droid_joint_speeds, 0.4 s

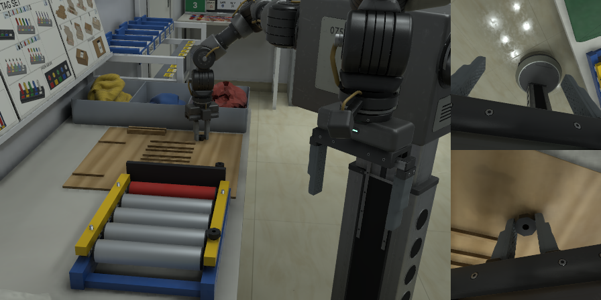R joints 91 129 -130 97 -51 -5 -16, -6 -678 22, 0 0 -100, -95 31 0, 27. L joints 129 27 -129 90 -72 34 147, 564 287 372, 0 0 -100, 0 -100 0, 110. Torso joints 795. Base. Camera 1097 598 691, -64 -66 -39, -73 68 3

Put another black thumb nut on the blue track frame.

[-0.14, 0.03, 0.18, 0.12, -0.07, 0.02, 0.07, 1.00, 0.00, 0.00, 0.00, 0.00, 0.00, 0.00, 0.00, 0.00, 0.000, 0.000, 0.000, 0.000]
